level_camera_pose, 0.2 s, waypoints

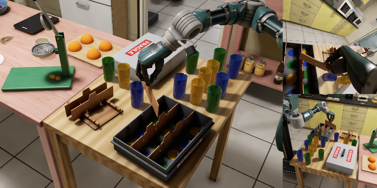R 23 623 833, -9 100 3, -97 -8 -23, 0, tips 14 40 124, 24 51 126, 4 52 124, -10 42 57, -20 38 54. Camera 832, 0 63 77, 100 0 0
R506656458491600503403492477000t500500500i500500500m500500500r500500500l500500500

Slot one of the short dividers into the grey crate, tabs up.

R512657457491600502408492462000t505531484i494482491m501488493r500499500l501500500
